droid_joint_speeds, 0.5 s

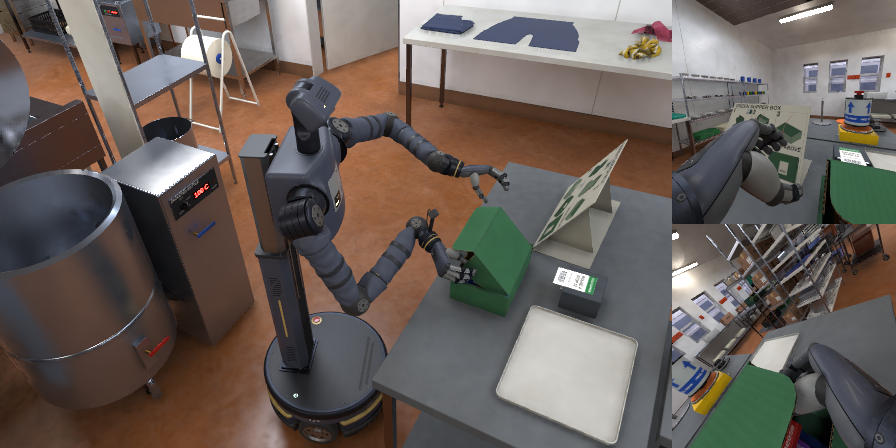R joints 22 4 -50 104 -58 -106 153, 548 -124 962, 95 -11 -29, -14 -99 -8, 0, tips 17 38 124, 21 51 125, 6 51 125, -12 55 120, -28 50 110. L joints 55 59 -68 117 -1 -42 114, 619 176 1035, 57 -53 -63, -82 -31 -48, 60, tips 15 -9 125, 21 -84 125, 4 -84 125, -12 -85 122, -28 -87 109. Torso joints 706. Base. Camera 445 -1296 2104, -19 75 -63, 98 19 -8

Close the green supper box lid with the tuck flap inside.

[0.00, 0.00, 0.00, 0.00, 0.00, 0.00, 0.00, 1.00, 0.000, 0.000, 0.000, 0.000, 0.000, 0.000, 0.001, -0.004, -0.002, 0.000, 0.000, 0.000, 0.000, 0.000, 0.000, 0.66, 0.07, -0.42, -0.09, 0.72, 0.22, -0.94, 0.38, 0.000, 0.000, 0.000, 0.000, 0.000, 0.000, 0.000, 0.000, 0.000, 0.000, 0.000, 0.000, 0.000, 0.000, 0.000, 0.000, 0.000, 0.000, 0.000]
